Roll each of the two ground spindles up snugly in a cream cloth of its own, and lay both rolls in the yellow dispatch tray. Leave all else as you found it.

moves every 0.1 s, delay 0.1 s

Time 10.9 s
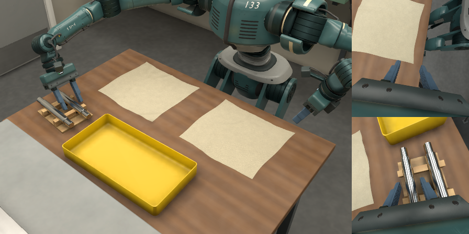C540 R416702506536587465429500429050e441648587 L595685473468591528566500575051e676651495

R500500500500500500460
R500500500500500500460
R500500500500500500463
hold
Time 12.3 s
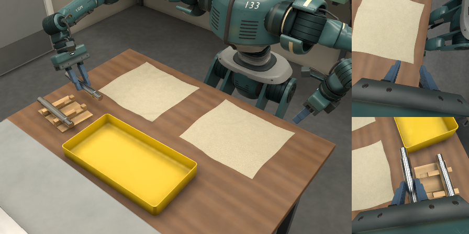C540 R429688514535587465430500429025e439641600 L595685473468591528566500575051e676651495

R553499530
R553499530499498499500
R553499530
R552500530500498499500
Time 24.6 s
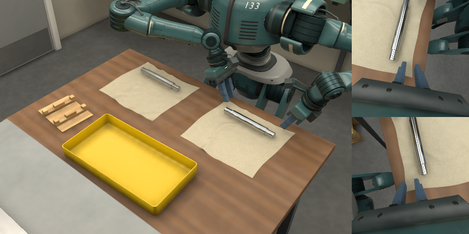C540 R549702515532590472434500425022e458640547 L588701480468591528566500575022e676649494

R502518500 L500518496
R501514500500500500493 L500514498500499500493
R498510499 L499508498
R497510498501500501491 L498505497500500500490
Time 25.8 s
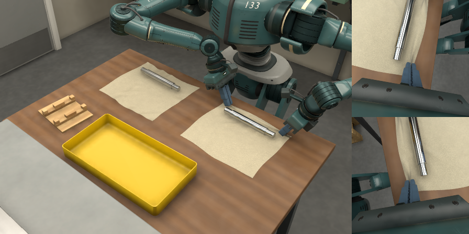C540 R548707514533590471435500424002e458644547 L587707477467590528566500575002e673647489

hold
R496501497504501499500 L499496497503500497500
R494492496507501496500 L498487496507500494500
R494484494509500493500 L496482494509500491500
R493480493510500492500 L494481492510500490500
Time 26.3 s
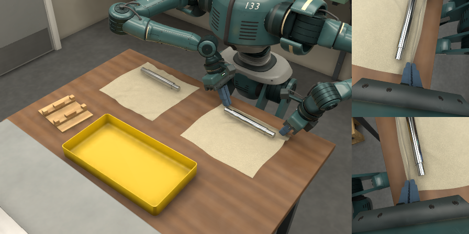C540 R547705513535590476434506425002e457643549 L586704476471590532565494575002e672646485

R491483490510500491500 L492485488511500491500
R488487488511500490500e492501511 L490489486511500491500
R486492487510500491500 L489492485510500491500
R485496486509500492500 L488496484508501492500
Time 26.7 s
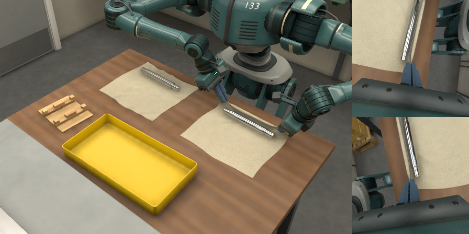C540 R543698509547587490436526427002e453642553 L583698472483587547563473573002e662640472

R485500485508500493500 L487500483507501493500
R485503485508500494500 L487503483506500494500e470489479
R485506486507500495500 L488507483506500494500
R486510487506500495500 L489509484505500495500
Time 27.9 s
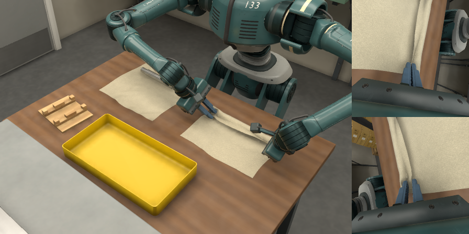C540 R533704498562578506443550435015e454653555 L573704461497578562557450565002e639634455

hold
R500499500
hold
R500500500
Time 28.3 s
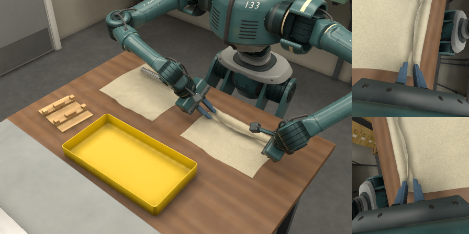C540 R532704497561579506443550435015e454653554 L573703460497578562557450565016e638634455

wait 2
R497487500 L500487497
R493475503499500500500 L497474498499500501500
R483473516497500502500 L486472514496500503500
R473478532495500505503 L474479534494500505503e502490502
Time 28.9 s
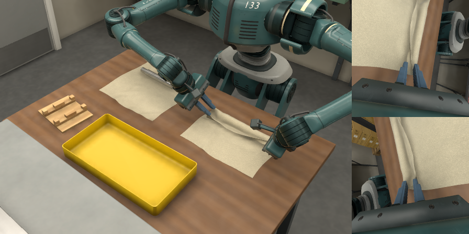C540 R530697499561579505442549435015e451648558 L572696460496579561557452566016e640632456

R466487543493500506500 L467489546493500506500e496490499
R465497549492500507500 L464498551492500506500e488491495
R464502550492500507500 L463502553492500507500e479492492
R463503550492499507500 L463502553492500508500e472491490
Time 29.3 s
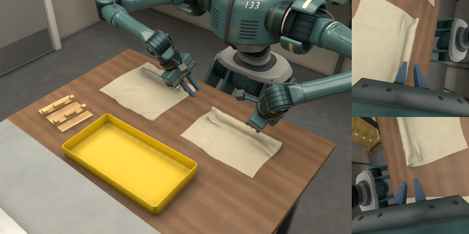C540 R518692515554584497438537431018e442644577 L559692477491584553561463570019e637629455

R461503547492499508500 L463501552492500508500e463488489
R459502545493500508500 L463501552492500507503e450483490
R458502545493500507503 L463502552492500507500e438478494
R459502547492499507500 L462502552492500508500
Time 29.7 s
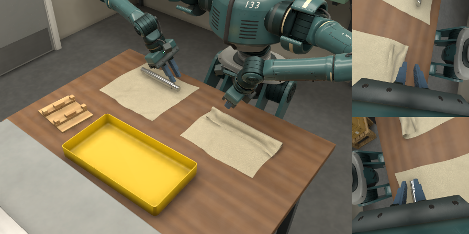C540 R501693535545588486435521427018e440641609 L543693500482589542564479573021e621623451

R461503549492499508500 L462502552492500508500
R464504550493500507500 L463503553493500507500
R468508552495500506500 L464507552494500506500
R474512552497500504500e553494557 L466511548496500505500
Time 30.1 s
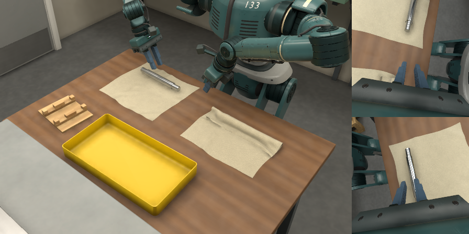C540 R484694556535590475434505425021e455639644 L527694523473591531566494575022e588613454

R483512543499500502500e544497539 L473512537498500504500
R491510530 L482510525
R496506515 L490506512
hold
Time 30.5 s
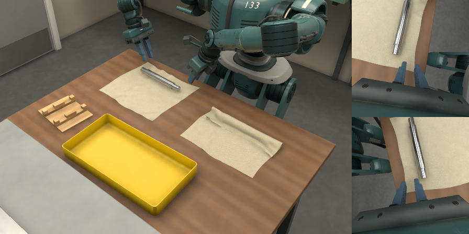C540 R476699574532590472434500425021e474637663 L516698540468591528567500575022e564615464

hold
R500500500
hold
hold
R501510499 L500512500
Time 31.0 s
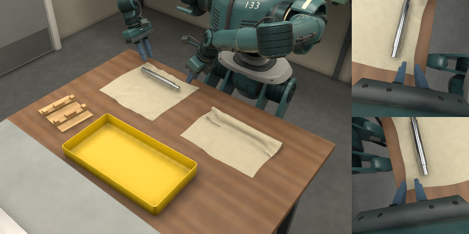C540 R476699575532591472434500425021e475637663 L515699541468590528566500575022e563615465

R502520497500499500500 L500523499e492514501
R501521498 L499523499500499500500
R500515499500499500493 L499516499500499500493
R499508499 L499509499
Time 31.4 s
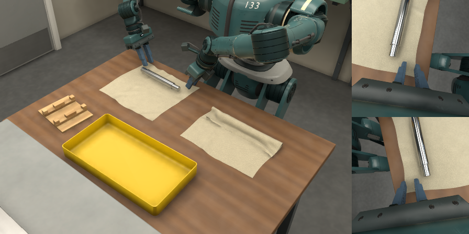C540 R476707575532591473434501424021e471636661 L515706540467590528566500575022e560621465

R497506498500500500490 L498507497499500499491
R496506497500500500494 L497507495
R496506497500500500495 L497507495499500499495
R496506496 L496507494499499499495
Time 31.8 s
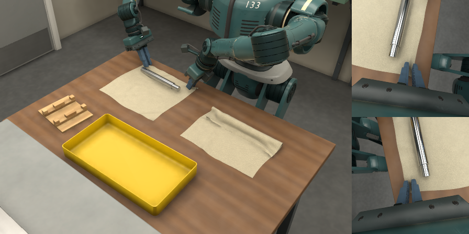C540 R476707574532590472435500424008e471637660 L515706540467590528566500575010e560621465

R496505497 L497507495
R496506497
hold
hold
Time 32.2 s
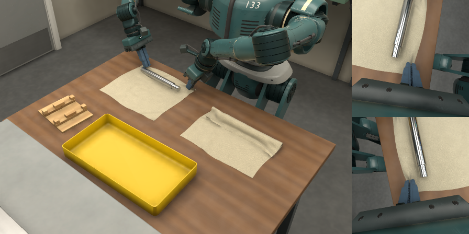C540 R475707573533590472435500424002e469637659 L514706539467590528566500575002e561621464

hold
hold
R497497498504501498500 L498499496502500496500
R496488497507501495500 L497490495505500493500
R495482494509500492500 L494482494509500493500
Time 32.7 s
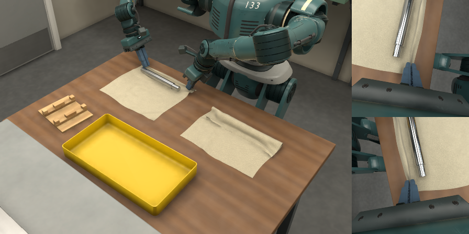C540 R474705572535590475434505425002e468637659 L513706538471591531566496575002e561620464

R493481493510500491500 L494480493510500492500
R490485490511500491500 L491484490511500491500e513509489
R488489488511500491500 L489488487511500490500e511518488
R487492486510500491500 L488491485510500491500
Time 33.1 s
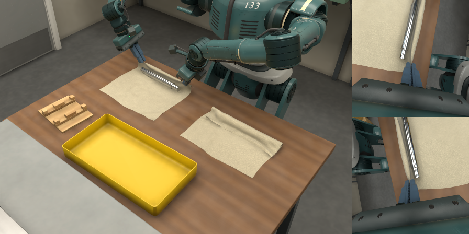C540 R470698569547588489436525427002e459639650 L510698534482588544564477573002e567620460

R486496485509500492500 L488495485509500492500
R486500485508500494500 L488499485509500493500
R486503485507500494500 L487503484508500494500
R487507485506500494500 L487506484506500494500
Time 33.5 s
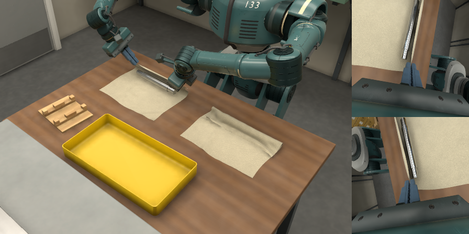C540 R464697562556583500440541431002e450640637 L505696527492582556560459569002e570631457

R487510486506500495500 L488509486505500495500
R490513490504500497500 L491513490504500497500
R495516495 L495516494502500498500
R500515501 L500515500
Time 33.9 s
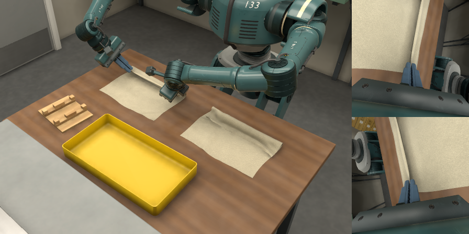C540 R460701557562578506443550435002e444643626 L500701522497579562557451565002e568639457

R503511504500500500507 L503512504500500500507
R502504503 L503505502
R499498499500500501511 L500499498500500500514
R497496497 L497495497
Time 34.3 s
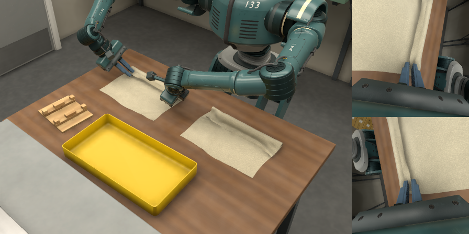C540 R460705558562578506443550435012e444644625 L501705523498578562557450565012e567642458

R498497497 L497496497
R499498498 L498497498
hold
hold
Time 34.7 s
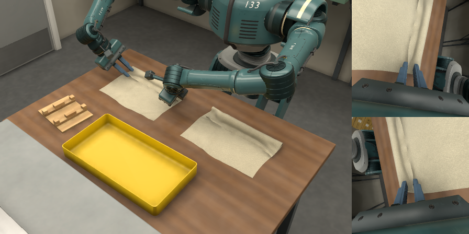C540 R460703557561579506443550435016e444644625 L500703522498578562557450565016e567641458

hold
R498489500 L501488497
R497479499501501501500 L505477492498499499503
R503476496502506506500 L520476483493493497500
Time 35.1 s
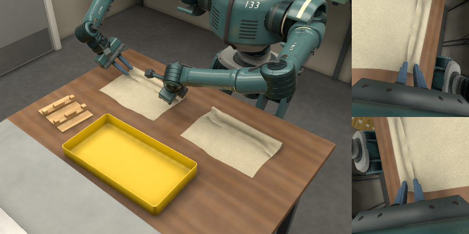C540 R459700557561579506443550435016e444643625 L500700520498579562557450565017e568640457

R511479493503512512504 L536481475487487495500e536459487
R518487492503515516500 L547490469484483494500e545454489
R522496492504517517500e502492508 L552497468482482493505
R522499492504517517500 L554501468481482492500
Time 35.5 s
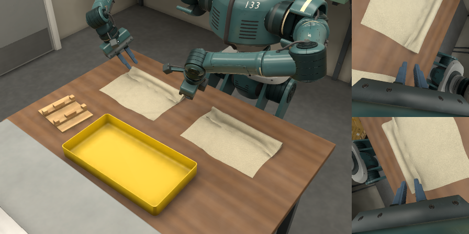C540 R465693554546589500424539449020e446641628 L516693509493589544538462584023e582624453

R522499492504517517505 L555501468481481492500
R523500493504517517500 L556501467481481492500
R523501493504517517500 L556501467482482493504
R525503492504517517500 L554504469484485493500e545496503
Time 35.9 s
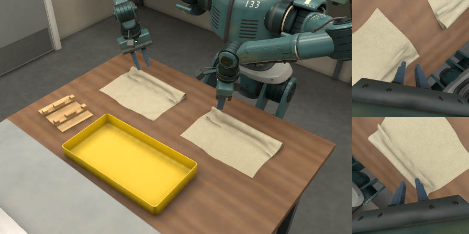C540 R474693551520598497406519473025e445638626 L540693495494599516509485598028e601609453

R526506492504516516500e489494458 L550509472488488494500e546517499
R521509494502511510500 L537511478493493496500e540527496
R514511496501506505503 L524511486497497498500e529525497
R508508499 L511507494e513513499
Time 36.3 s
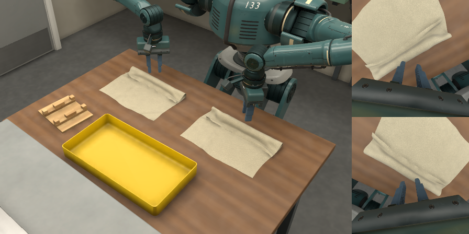C540 R484696548501600499400501492025e440637611 L559697485499600501493499600028e621614453

L504503498499500499500e504506499
Le498501500
hold
hold
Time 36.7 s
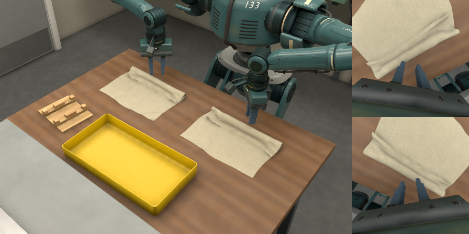C540 R485697548500600500400500493028e440637608 L561698484500600500493500600028e625618453

hold
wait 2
R501510502501501499500 L498509498e498509497
R502517502 L496516497e496517494
R498513497501500499500 L494512493
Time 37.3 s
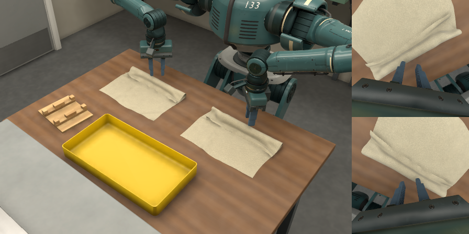C540 R486700548501600501400501494028e440638608 L560701483500600500493500600028e624619453

R492504491 L491504489
R486504485 L486505484
R482505480 L482504480
R480504478 L481504478
